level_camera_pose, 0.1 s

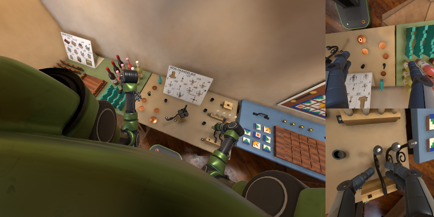R 467 900 213, 32 95 6, 85 -26 -46, 23, tips 0 -20 146, 12 19 146, -12 19 146. L -229 684 435, 3 100 -2, -82 4 56, 126, tips 0 75 145, 12 -74 147, -12 -74 147. Base. Camera 1828, 0 91 42, 100 0 0
R617725303532595506585474454023t500500500i500500500m500500500 L443671359503600498418504556126t500500500i500500500m500500500 B500500500

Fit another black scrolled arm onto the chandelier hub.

R617728303532594506585474454023
